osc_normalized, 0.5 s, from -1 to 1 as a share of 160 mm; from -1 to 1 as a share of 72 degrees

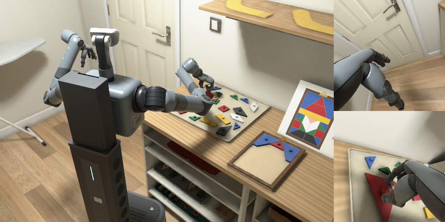R 667 -271 52, 0 -1 -100, 49 -87 1, 15, tips 16 25 124, 25 68 125, 6 44 75, -13 40 67. L 451 426 228, 0 0 -100, -100 0 0, 96, tips 17 13 122, 29 -106 123, 6 -107 125, -18 -107 121. Base. Camera -999 -796 1105, 74 36 -57, 42 -91 -3

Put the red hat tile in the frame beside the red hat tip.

[-0.005, -0.006, -0.128, 0.000, 0.000, 0.000, 1.00, -0.001, 0.060, -0.006, -0.011, -0.082, -0.005, 0.000, 0.000, 0.000, 0.000, 0.000, 0.000, 0.000, 0.000, 0.000, 0.000, 0.000, 0.000, -1.00, 0.000, 0.000, 0.000, 0.000, 0.000, 0.000, 0.000, 0.000, 0.000, 0.000, 0.000, 0.000, 0.000, 0.000, 0.000]
